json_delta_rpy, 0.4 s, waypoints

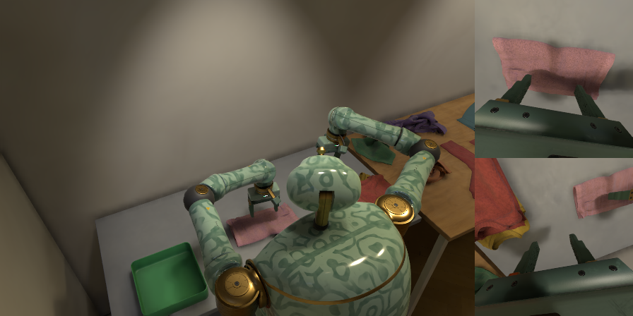R 481 -332 210, 5 16 -99, 15 97 16, 60. L 489 -60 85, 0 0 -100, 21 98 0, 85. Base. Camera -336 410 1152, 70 -32 -64, -45 -89 -6

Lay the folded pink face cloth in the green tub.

{"right": {"position": {"x": 0.7, "y": -0.2, "z": 0.0}, "rotation": {"roll": 0.5, "pitch": 0.1, "yaw": 0.0}}, "left": {"position": {"x": 0.7, "y": 0.0, "z": -9.4}, "rotation": {"roll": -0.1, "pitch": 0.0, "yaw": 0.0}, "grip": 0.75}, "base": {"forward": 0.0, "left": -0.1, "turn_left": 0.0}}
